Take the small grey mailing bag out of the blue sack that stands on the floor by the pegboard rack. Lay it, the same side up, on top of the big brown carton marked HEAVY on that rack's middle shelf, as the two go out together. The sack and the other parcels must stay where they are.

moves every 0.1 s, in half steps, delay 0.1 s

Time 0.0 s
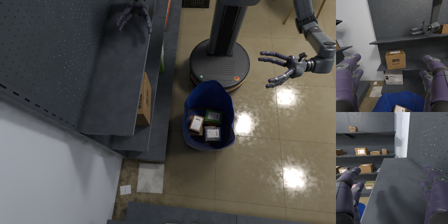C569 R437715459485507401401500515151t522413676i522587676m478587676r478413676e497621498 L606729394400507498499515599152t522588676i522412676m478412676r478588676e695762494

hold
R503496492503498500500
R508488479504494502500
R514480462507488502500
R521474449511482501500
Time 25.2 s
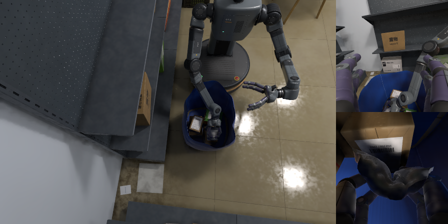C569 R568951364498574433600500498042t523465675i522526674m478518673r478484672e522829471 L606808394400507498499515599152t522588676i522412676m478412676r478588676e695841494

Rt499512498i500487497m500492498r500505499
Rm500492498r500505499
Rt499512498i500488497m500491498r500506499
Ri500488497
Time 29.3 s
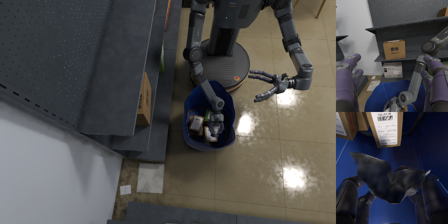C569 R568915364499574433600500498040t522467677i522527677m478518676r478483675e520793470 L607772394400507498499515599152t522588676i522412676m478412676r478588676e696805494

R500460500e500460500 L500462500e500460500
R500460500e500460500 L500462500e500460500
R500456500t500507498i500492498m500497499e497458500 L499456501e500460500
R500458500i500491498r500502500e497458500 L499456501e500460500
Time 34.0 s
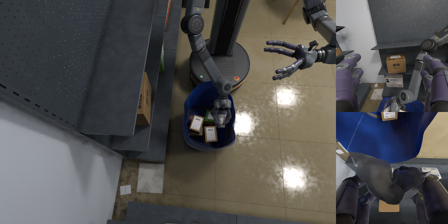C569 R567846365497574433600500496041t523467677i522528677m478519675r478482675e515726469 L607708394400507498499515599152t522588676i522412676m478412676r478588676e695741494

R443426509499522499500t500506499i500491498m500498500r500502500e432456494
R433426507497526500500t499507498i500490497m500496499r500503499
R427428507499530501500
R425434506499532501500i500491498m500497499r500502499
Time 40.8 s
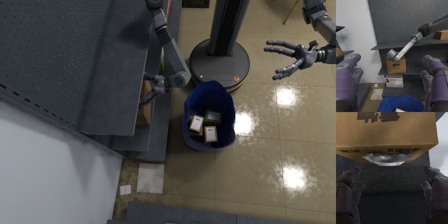C569 R444765389410543498502499400151t522412676i522588676m478588676r478413676e468694483 L606708394400507499500515599152t522588676i522412676m478412676r478588676e695741494

R587480494500488497500
R574484495501490499500
R554488494501492499500
R536494497501494499500
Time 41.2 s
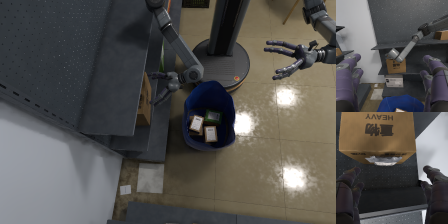C569 R462761388411544490512500401151t522412676i522588676m478588676r478413676e469694481 L606708394400507498500515599152t522588676i522412676m478412676r478588676e695741494

R518496499
hold
hold
hold
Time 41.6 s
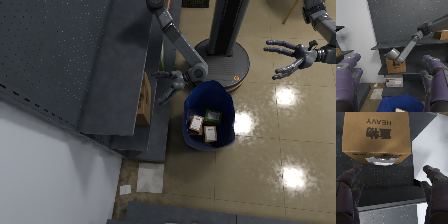C569 R465760387411545488513500401151t522412676i522588676m478588676r478413676e469694481 L606708394400507498499515599152t522588676i522412676m478412676r478588676e695741494

hold
hold
hold
hold
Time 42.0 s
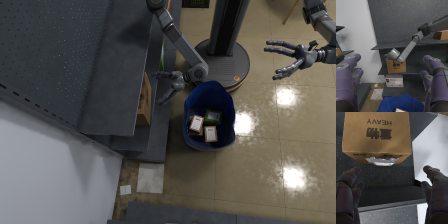C569 R465760387411545488513500401151t522412676i522588676m478588676r478413676e469694481 L606708394400507498499515599152t522588676i522412676m478412676r478588676e695741494

hold
hold
hold
hold
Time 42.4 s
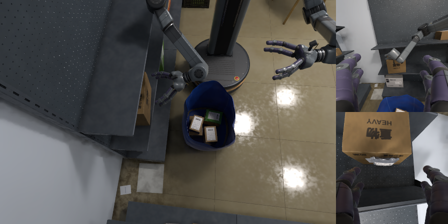C569 R465760387411545488513500401151t522412676i522588676m478588676r478413676e469694481 L606708394400507498499515599152t522588676i522412676m478412676r478588676e695741494

done
